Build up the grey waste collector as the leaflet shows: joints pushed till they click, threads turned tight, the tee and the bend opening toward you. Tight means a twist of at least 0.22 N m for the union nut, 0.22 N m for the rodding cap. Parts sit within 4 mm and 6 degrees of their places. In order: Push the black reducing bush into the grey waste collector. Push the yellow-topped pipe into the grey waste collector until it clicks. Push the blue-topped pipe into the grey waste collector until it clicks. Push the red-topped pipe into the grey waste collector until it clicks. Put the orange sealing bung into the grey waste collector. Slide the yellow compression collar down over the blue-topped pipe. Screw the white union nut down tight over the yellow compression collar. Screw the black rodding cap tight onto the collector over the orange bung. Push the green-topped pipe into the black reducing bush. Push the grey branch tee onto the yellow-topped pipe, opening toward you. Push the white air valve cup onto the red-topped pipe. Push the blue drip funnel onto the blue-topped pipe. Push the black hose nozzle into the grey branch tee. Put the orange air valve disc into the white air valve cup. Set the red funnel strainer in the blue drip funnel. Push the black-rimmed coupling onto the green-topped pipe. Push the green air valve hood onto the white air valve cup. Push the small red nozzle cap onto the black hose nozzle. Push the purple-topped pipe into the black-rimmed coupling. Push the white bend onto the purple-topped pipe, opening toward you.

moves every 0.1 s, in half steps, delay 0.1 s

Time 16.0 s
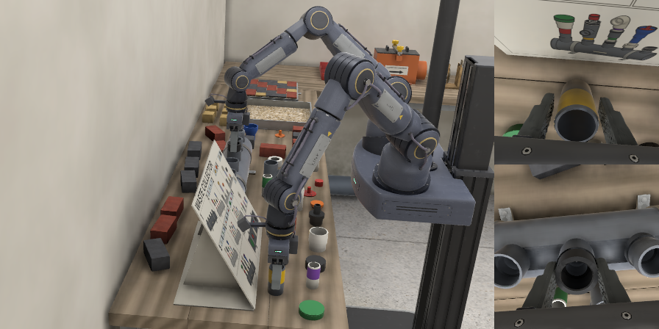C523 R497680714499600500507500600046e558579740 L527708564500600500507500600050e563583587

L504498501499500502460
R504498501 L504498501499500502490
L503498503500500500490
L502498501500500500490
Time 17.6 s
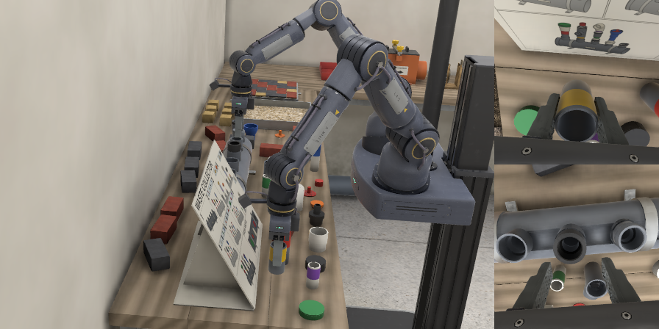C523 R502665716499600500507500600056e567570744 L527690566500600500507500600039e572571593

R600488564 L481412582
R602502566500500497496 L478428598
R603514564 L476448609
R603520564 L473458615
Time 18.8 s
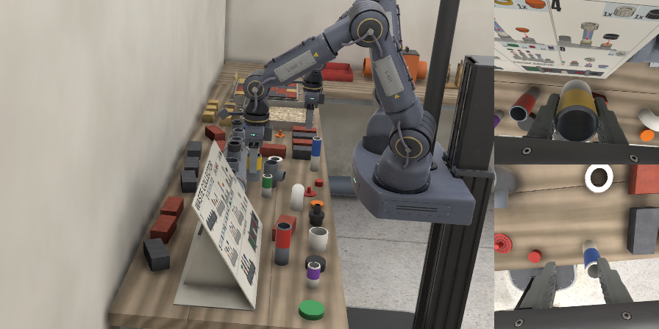C523 R564672755500600500507500600046e614553762 L511661632500600499507501600039e575559621

R531526516 L473482618
L473484618
L473488618
L472494619
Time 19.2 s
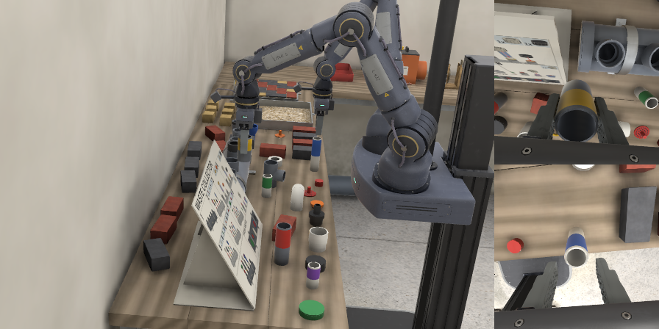C523 R571678760500600500507500600043e614554762 L504658658500600499507501600039e569562633

L472504619
L473516615
L480536586
R501500498 L488548553
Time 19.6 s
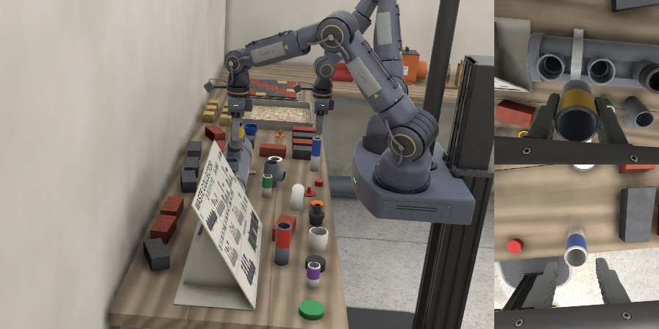C523 R571678760500600500507500600043e614554762 L498659684500600499507501600039e562570649

L494534524
L499510507
hold
hold
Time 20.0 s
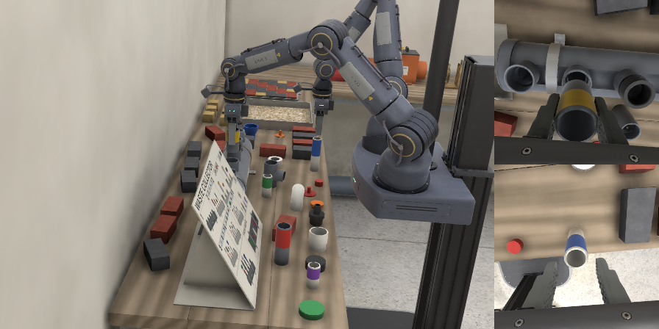C523 R571678760500600500507500600043e614554762 L496666691500600500507500600039e558576654

R501498498
hold
L502500494
R501498496
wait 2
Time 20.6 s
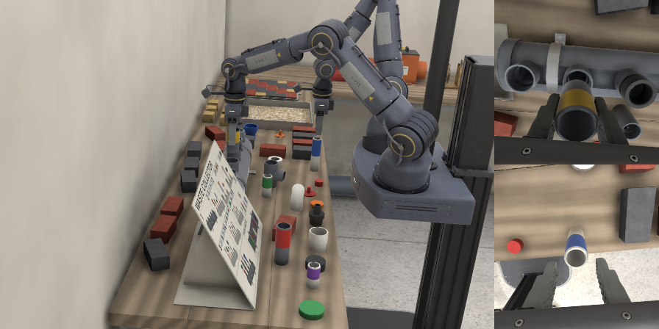C523 R571678760500600500507500600043e614554762 L496666691500600500507500600039e558575654

hold
R501522498 L500514500
R500544500 L499532502
R500556500 L499538502
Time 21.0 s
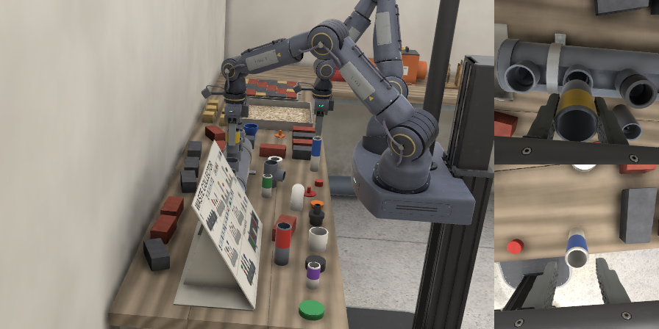C523 R571680759500600500507500600043e611554763 L496667691500600500507500600039e558576654

R501556498 L500532500
R503550497 L501528498
R503542497 L503528497
R501524498 L501526498
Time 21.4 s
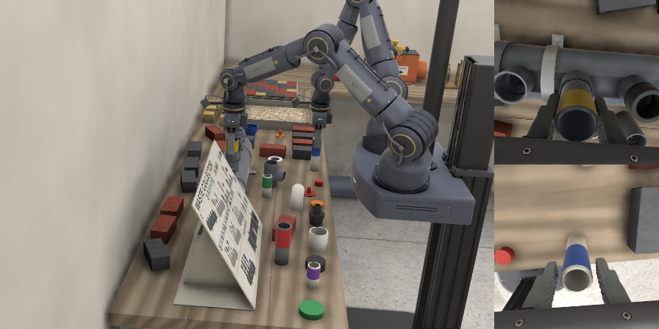C523 R571692760500600500507500600043e596559765 L496674691500600500507500600039e556579656

L501524498
R503500500 L501524498
L501526498
L501536498
